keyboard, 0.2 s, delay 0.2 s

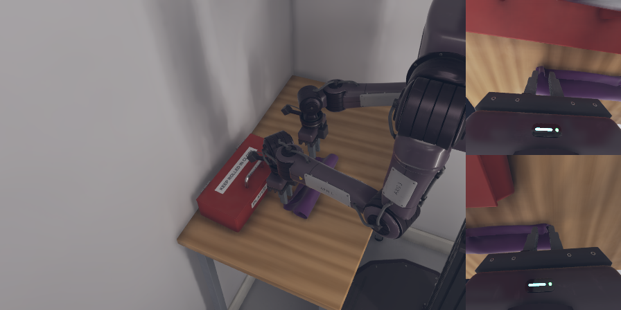R 140 1086 1009, 7 100 -5, 50 0 86, 22. L 36 1086 837, 7 100 -5, 50 1 86, 22. Base. Camera 1130, -8 73 68, 99 11 0

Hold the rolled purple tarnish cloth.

R> a1 r5 w2 j1 L> a3 r5 w1 j1
